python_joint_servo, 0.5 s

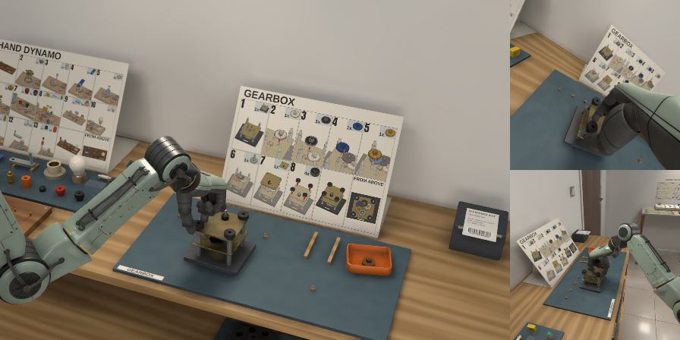R joints 45 8 116 16 -89 -23, 487 -301 979, 1 -1 -100, 95 -30 1, 15, tips 19 32 148, 21 81 150, 8 52 90, -13 48 80. Torso joints 735. Camera -777 -712 1944, 83 19 -53, 25 -97 4
arm.servo_j([0.783, 0.131, 2.022, 0.280, -1.550, -0.395])
arm.gripper.move(0.015)
arm.move_thumb(0.019, 0.032, 0.148)
arm.move_index(0.021, 0.081, 0.150)
arm.move_middle(0.008, 0.052, 0.090)
arm.move_ring(-0.013, 0.048, 0.080)
torso.move(0.735)

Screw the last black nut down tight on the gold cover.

arm.servo_j([0.890, 0.313, 1.766, 0.658, -1.825, -1.063])
arm.gripper.move(0.010)
arm.move_thumb(0.020, 0.035, 0.149)
arm.move_index(0.021, 0.077, 0.150)
arm.move_ring(-0.013, 0.048, 0.079)
